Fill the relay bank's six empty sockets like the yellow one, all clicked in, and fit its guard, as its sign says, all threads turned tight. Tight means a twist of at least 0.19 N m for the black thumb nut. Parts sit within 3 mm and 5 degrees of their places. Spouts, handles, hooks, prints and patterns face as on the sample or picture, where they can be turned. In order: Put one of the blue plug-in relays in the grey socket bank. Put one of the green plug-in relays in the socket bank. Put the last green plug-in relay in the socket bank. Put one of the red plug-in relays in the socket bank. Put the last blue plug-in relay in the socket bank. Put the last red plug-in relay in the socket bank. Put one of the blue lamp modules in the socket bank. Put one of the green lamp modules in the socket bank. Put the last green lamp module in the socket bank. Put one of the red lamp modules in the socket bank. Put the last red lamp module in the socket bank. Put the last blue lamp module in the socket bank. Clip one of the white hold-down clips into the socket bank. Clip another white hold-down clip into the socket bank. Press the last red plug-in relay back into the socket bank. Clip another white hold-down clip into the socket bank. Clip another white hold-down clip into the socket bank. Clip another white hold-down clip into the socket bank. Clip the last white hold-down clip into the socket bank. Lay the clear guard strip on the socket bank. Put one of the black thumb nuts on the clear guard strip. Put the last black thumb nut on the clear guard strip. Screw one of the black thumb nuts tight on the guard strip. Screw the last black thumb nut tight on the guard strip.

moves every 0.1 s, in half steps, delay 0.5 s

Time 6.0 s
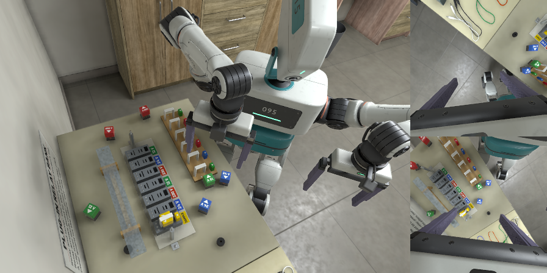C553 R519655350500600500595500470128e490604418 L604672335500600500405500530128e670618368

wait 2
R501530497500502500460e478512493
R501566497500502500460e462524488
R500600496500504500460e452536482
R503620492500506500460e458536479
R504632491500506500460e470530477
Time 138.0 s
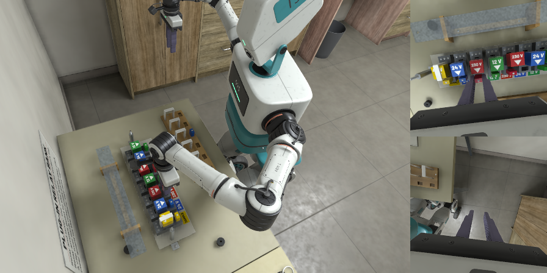C553 R477694521500600500455500590031e527653570 L484723359500600500455500589021e544650314

L500518500
L500522500
L500528500
L500532500
L500532500
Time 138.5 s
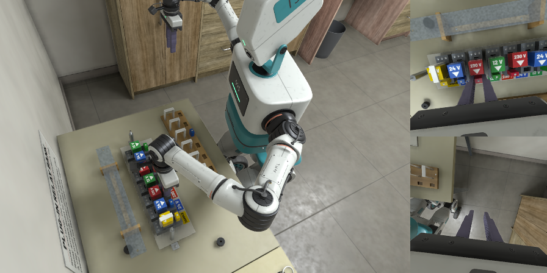C553 R477694521500600500455500590031e527653570 L484727359502600500455500589021e543652314

L502534499
hold
hold
hold
L500516500
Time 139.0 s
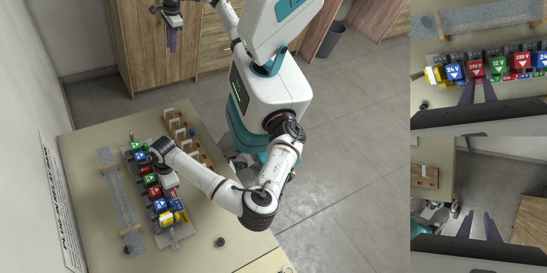C553 R478694521500600500455500589031e527653570 L484729359501600500455500589021e543653314

L500500500500500500510
L500498500
L500496500
hold
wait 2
L500476500e504484503
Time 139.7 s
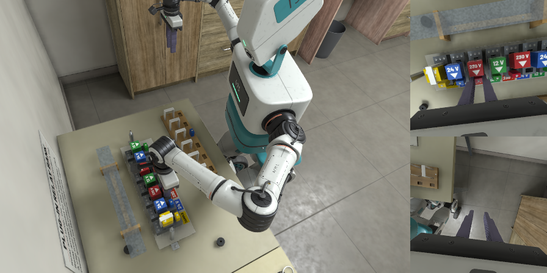C553 R477694521500600500455500590031e527654570 L484729359501600500455500589031e543653314

L502452504500500500505
L508444525
L516448553
L524456582
L532466603e464464536
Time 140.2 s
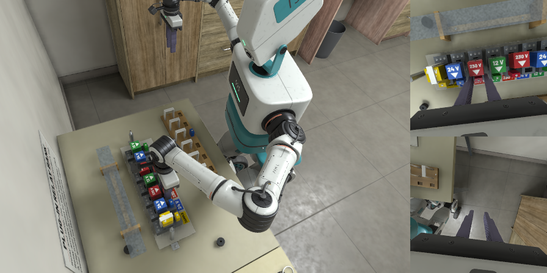C553 R477694520500600500455500590031e527654570 L484726359501600500455500589031e544651314

L535476612e458460546
L536482614
L536486614
L537490616
L537496616e451470576
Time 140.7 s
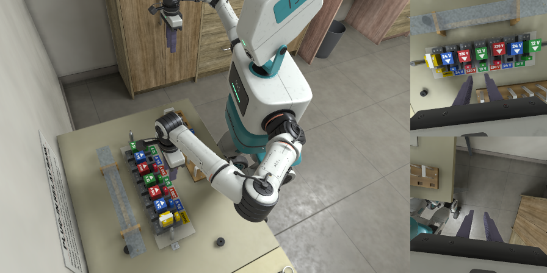C553 R477694521500600500455500590031e527654570 L490713379501600499455501589036e539643320

L536504614e455472583
L534522611503500501500e455484588
L529540602
L522558574
L513566543
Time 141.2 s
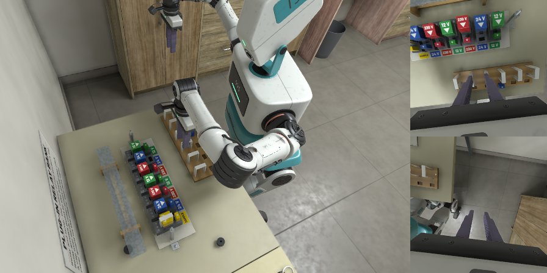C553 R477694521500600500455500590031e527654570 L499710407501600499455501589036e525634338

L505552518
L500530504
L500512500
hold
hold
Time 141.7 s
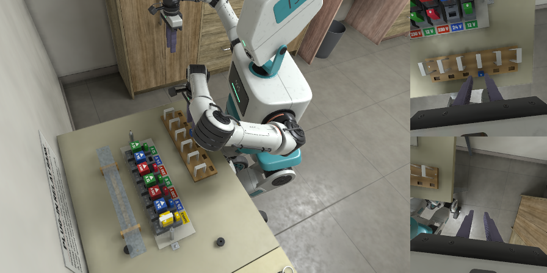C553 R477694521500600500455500590031e527654570 L506722430500600499455501589036e514635358

L500522500
L500542500500498500500
L500540500e492510511
L500528500e496504509
L500514500e497504504
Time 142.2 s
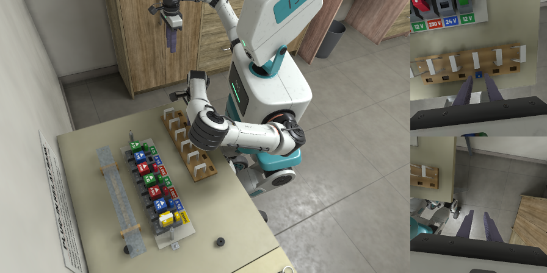C553 R477694521500600500455500589031e527654570 L506726431500600500455500589036e513637359

hold
hold
L500500500500500500475
hold
hold
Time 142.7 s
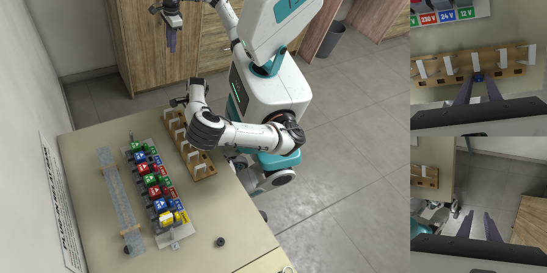C553 R477694521500600500455500590031e527654570 L506734431500600500454500589036e511639361

hold
hold
L500500500
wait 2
L500484500
L500464500
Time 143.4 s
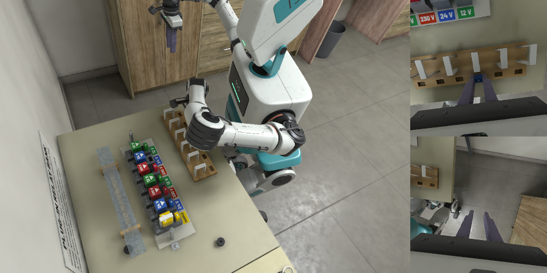C553 R477694521500600500455500590031e527654570 L506734431500600500454500589021e511639361

L496434497
L491410491
L478398480
L461400464
L440428443e526488458
L423464427e518504457
L412502419e510522457
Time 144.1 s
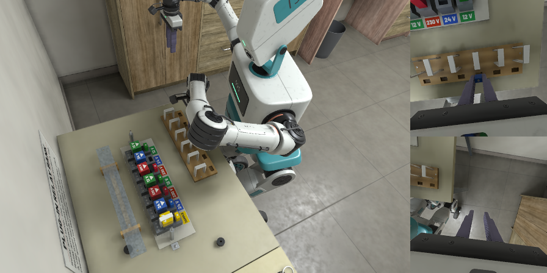C553 R477694521500600500455500590031e527654570 L506723430500600500454500589021e514634357

L411528417
L411544417
L414552420
L428560433499502503500
L445560449
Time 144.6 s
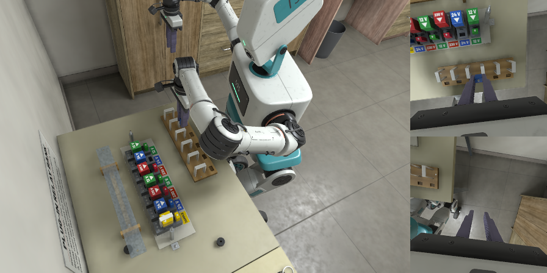C553 R477694521500600500455500590031e527654570 L491705416501600501454500589021e520633346

L469546473
L489530492
L498512501
hold
hold
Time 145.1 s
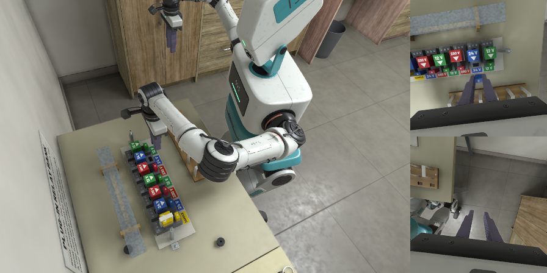C553 R477694520500600500455500590031e527654570 L468719395501600501455500589021e518645339

hold
hold
L501508502499500498500
L499514503e496500506
L498516501
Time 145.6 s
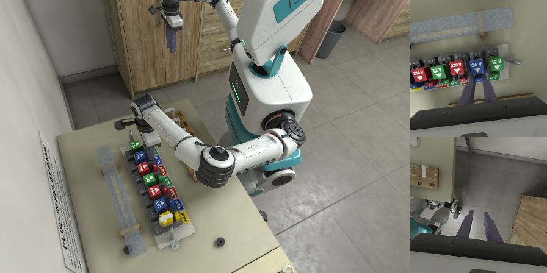C553 R477694521500600500455500590031e527654570 L467723394500600500455500589021e518647339

L498514501
L500516500
L500518500
L500522500
L500526500
L499528498
L499536498
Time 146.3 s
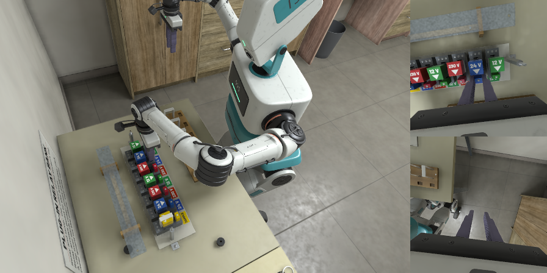C553 R477694521500600500455500589031e527654570 L467726394501600500455501589021e517648340

L499538498
hold
hold
L499518498
L499502498501500497510
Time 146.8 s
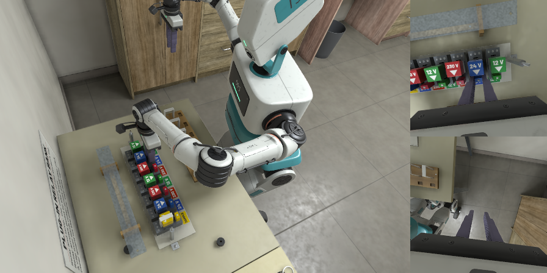C553 R478694521500600500455500589031e527654570 L467728394500600500455500589021e517649340

L500498500
hold
L500498500
hold
hold
L500476500
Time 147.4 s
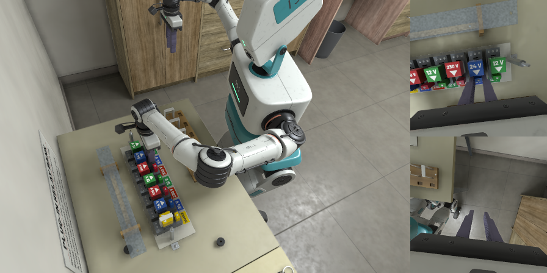C553 R477694521500600500455500590031e527654570 L466728394502600500455501589029e517649340

L500452504500498500527
L506444524500486500500
L511450548500470500500e496462531
L517460577500446500500
L521472595500424500500
L525484602500414500500
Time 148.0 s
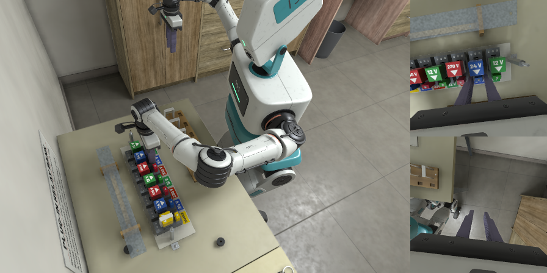C553 R477694520500600500455500589031e527654570 L466723394501600500454500589031e517647340

L526490604500412500500
L524492604500412500500e488468582
L524494604500412500500e493468589
L526500604500412500500
L524508600501416502500
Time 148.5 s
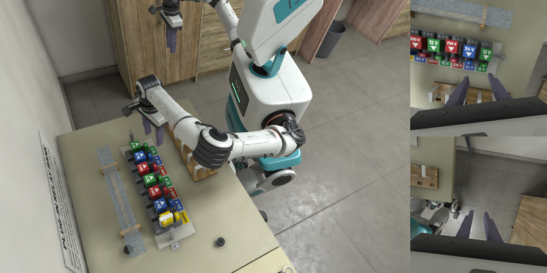C553 R477694521500600500455500590031e527654570 L471713412501600500419500558058e514638354

L521520586501436502500
L516532566502460499500
L507530537502480499500
L503522510
L500510500
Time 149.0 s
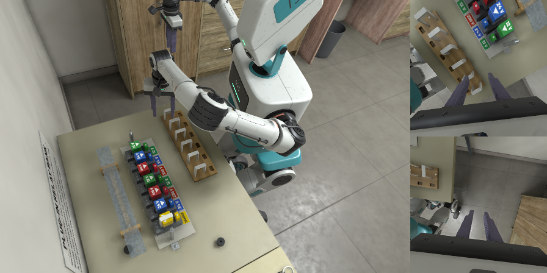C553 R477694521500600500455500590031e527654570 L477712441501600499402501480058e512631378

hold
hold
hold
L500524500
L500546500
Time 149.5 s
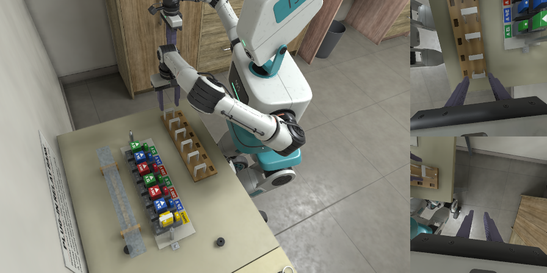C553 R477694521500600500455500589031e527654570 L480719453501600500411500454058e511633387

L500546500
L500532500
L500518500
hold
hold
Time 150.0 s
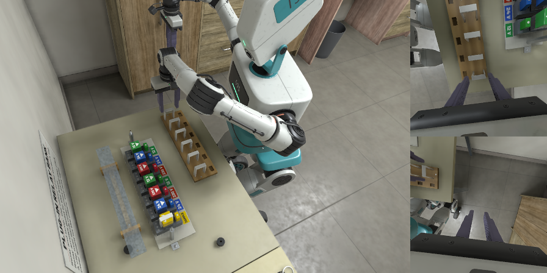C553 R477694521500600500455500590031e527654570 L480724453501600500411501455058e510635387

L500500500500500500475
hold
hold
hold
hold
hold
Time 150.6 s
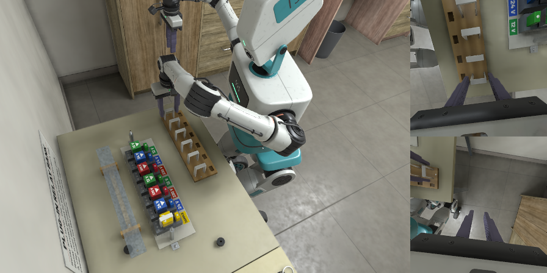C553 R477694521500600500455500590031e527654570 L480728453501600500411500455058e509638387

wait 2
L500482500
L497464495
L485446471e512470476
L469438444
L456440417500500500500
L446446402
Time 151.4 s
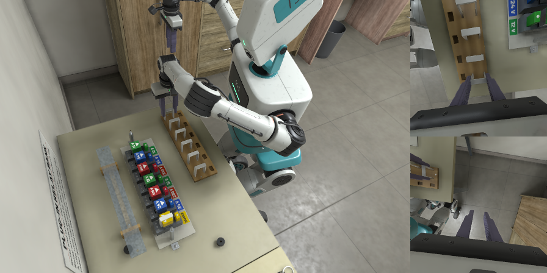C553 R477694521500600500455500590031e527654570 L480727453501600500411501455043e509637387

L441452393
L440456391
L442464390
L443470392
L448488403
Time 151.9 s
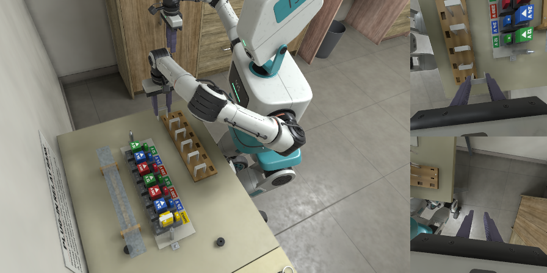C553 R477694520500600500455500590031e528654570 L471712436500600501411500455043e512631374

L457506421
L475518455
L490518485
L497512499
L501504502
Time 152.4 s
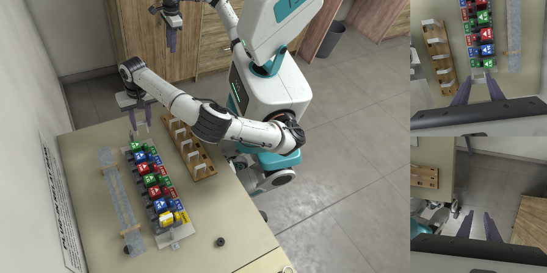C553 R477694520500600500455500590031e528654570 L455703407501600501411501455043e514633360

hold
hold
hold
L499504503e502496504
L499510503
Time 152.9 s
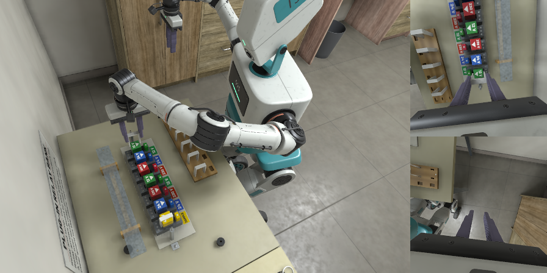C553 R477694521500600500455500590031e528653570 L452706401500600500411500455043e513636357

L498512501
L500514500
L500520500
L500526500
L500528500
L500530500
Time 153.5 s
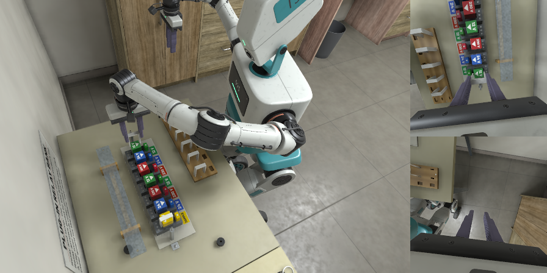C553 R477694521500600500455500589031e527654570 L452707401500600500411500455043e513635358

L500532500
L500530500
L500526500
L500522500
L500520500
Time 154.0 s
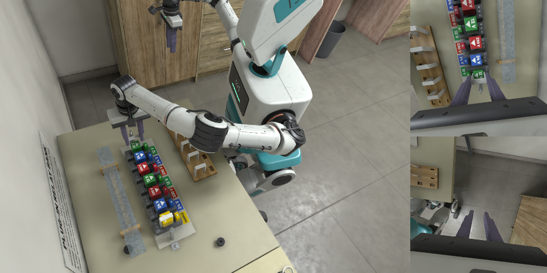C553 R477694521500600500455500589031e527654570 L452715401500600500411500455043e512638357

L500518500
L500516500
L500518500
L500526500
L500532500
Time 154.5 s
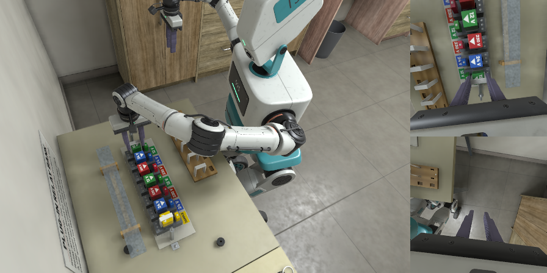C553 R477694521500600500455500590031e527654570 L452721401500600500411500455043e511641357

L500534500
hold
hold
L500516500
L500500500500500500510
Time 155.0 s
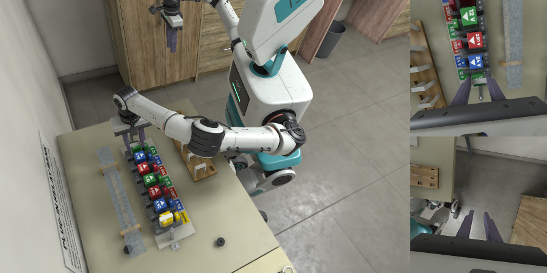C553 R478694521500600500455500589031e528653570 L452723401500600500411500455043e511642357

L500498500500500500509
hold
hold
L501498502
hold
hold
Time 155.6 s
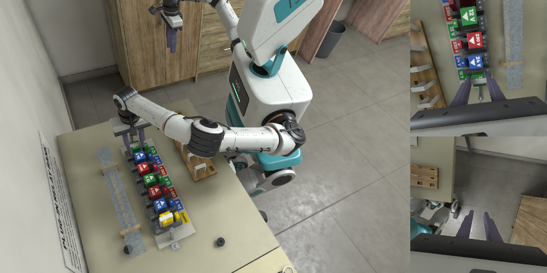C553 R477694521500600500455500590031e527654570 L452723401500600500411500454043e511642356

hold
L500476500
L501452502500500500506e510474506
L514442513
L529448530
L552462554
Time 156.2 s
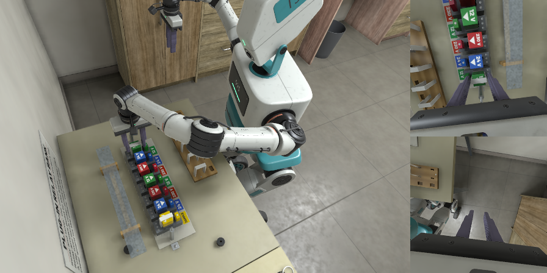C553 R477694521500600500455500590031e527653570 L452723401500600500411500454052e511642356

L572480576
L580494587
L583504588e506472533
L583512588e505474540
L579520585
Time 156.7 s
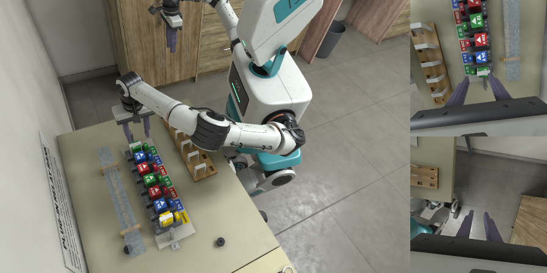C553 R477694520500600500455500590031e527654570 L460709410500600500411500454058e514634358

L565532570
L548540550
L525534528
L507522510
L500512500
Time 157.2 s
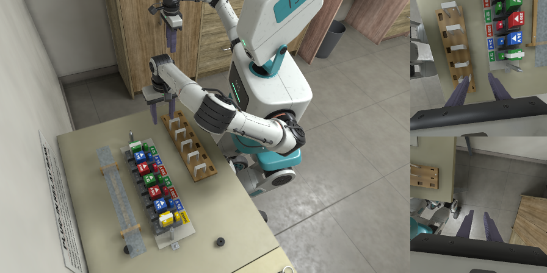C553 R477694521500600500455500590031e527654570 L481712432500600499411499454058e516627368

hold
hold
hold
L500522500
L500544500500498500500
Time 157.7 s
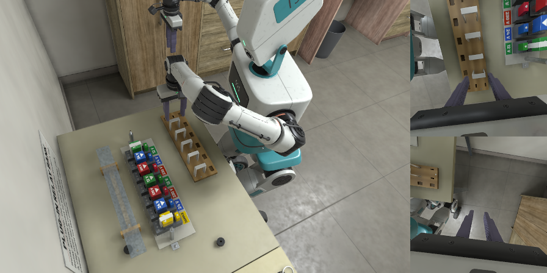C553 R477694521500600500455500589031e527654570 L487719439500600500411500454058e514628373

L500546500
L500534500
L500518500
hold
hold
L500500500500500500476
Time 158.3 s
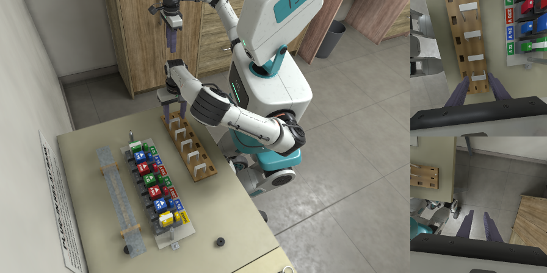C553 R477694521500600500455500590031e527654570 L487725439500600500411500454058e512631373

hold
hold
hold
hold
hold
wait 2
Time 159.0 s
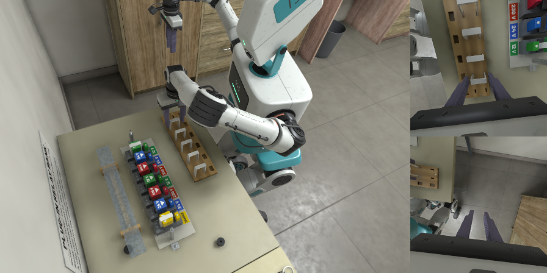C553 R477694521500600500455500590031e527654570 L487728439500600500411500454052e511632374

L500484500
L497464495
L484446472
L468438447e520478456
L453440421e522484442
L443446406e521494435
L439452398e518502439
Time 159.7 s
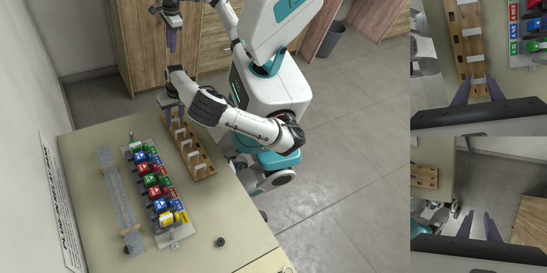C553 R477694521500600500455500590031e527654570 L487726439500600500411500454043e512631373

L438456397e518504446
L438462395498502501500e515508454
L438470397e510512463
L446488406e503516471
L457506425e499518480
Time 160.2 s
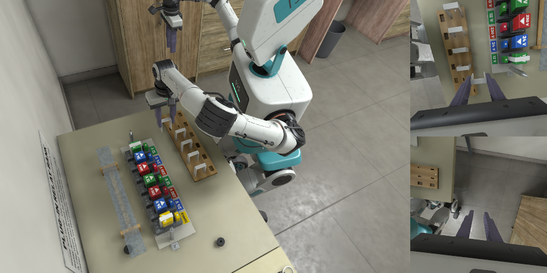C553 R477694520500600500455500590031e527654570 L476710420500600501411500454044e518628357

L476518458
L491518487
L497512499
hold
hold
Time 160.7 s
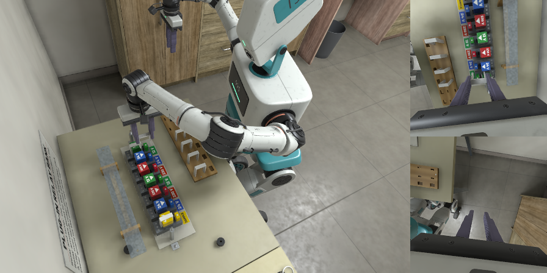C553 R477694520500600500455500590031e527654570 L460703393500600500411501454043e520632347

hold
hold
L500504500
L498510501500498500500
L498514501
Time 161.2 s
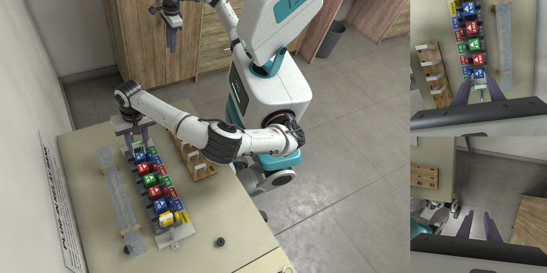C553 R477694521500600500455500590031e527654570 L458706389500600500411500455043e520633347

L500514500
L503520501
L500526500
L500530500
L500530500
L500530500
L500530500
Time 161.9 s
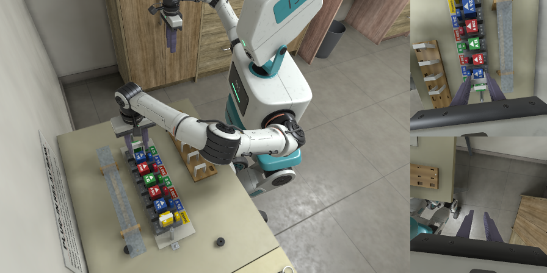C553 R477694521500600500455500590031e527654570 L458709389500600500411500454043e519634347

L500526500
L500522500
L500520500
L500518500
L500516500
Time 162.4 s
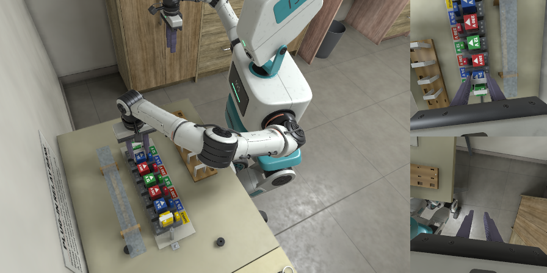C553 R477694521500600500455500590031e527654570 L458718389500600500411500454043e518638346

L500518500
L500528500
L500534500
L500534500
L500534500
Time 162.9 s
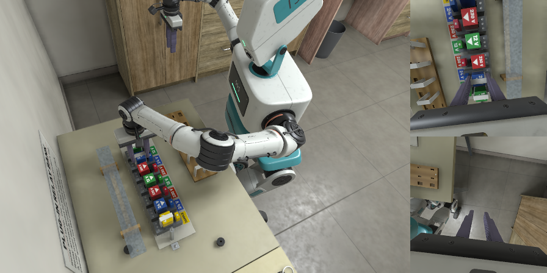C553 R477694521500600500455500590031e527654570 L458723389500600500411500454043e517640345

hold
hold
L500516500
L500500500500500500510e503492501
L500498500500500500509e502490504
hold
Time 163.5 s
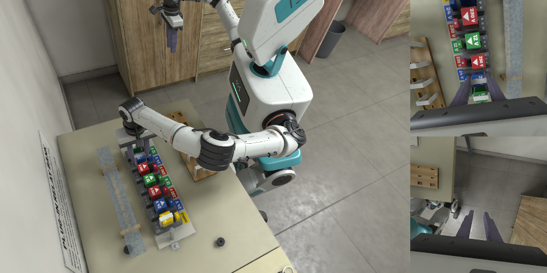C553 R478694521500600500455500589031e527654570 L458723389500600500411500454043e517640346

L500496500
hold
hold
hold
hold
L500476500
